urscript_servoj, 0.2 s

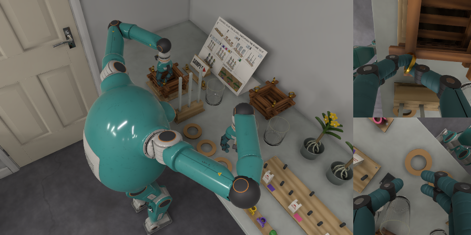R joints 95 102 -68 134 112 -89 -80, 305 -313 206, -1 -1 -100, -70 71 0, 25, tips 0 -22 146, 12 21 147, -12 20 146. L joints 68 85 -46 137 -82 92 72, 312 258 136, 0 0 -100, 100 3 0, 1, tips 0 -1 142, 12 -7 143, -12 -31 147. Torso joints 474. Base. Camera -232 -705 1178, 34 53 -78, 85 -53 1
servoj([1.6610, 1.7828, -1.1891, 2.3382, 1.9503, -1.5619, -1.4009]) # right
rq_move(203) # right
set_thumb([0.000, -0.022, 0.146]) # right
set_index([0.012, 0.021, 0.147]) # right
set_middle([-0.012, 0.020, 0.146]) # right
servoj([1.1808, 1.4814, -0.7983, 2.3994, -1.4259, 1.6065, 1.2501]) # left
rq_move(252) # left
set_thumb([0.000, -0.001, 0.142]) # left
set_index([0.012, -0.007, 0.143]) # left
set_middle([-0.012, -0.031, 0.147]) # left
set_torso([0.474])
set_base([0.000, 0.000, 0.0000])

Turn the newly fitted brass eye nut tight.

servoj([1.6617, 1.7828, -1.1885, 2.3405, 1.9508, -1.5623, -1.3983]) # right
rq_move(204) # right
set_thumb([0.000, -0.021, 0.146]) # right
set_middle([-0.012, 0.021, 0.146]) # right
servoj([1.1539, 1.4858, -0.7684, 2.4094, -1.4234, 1.6124, 0.7883]) # left
rq_move(254) # left
set_thumb([0.000, -0.015, 0.132]) # left
set_index([0.012, 0.004, 0.138]) # left
set_middle([-0.012, -0.032, 0.147]) # left
set_base([0.000, 0.000, 0.0003])
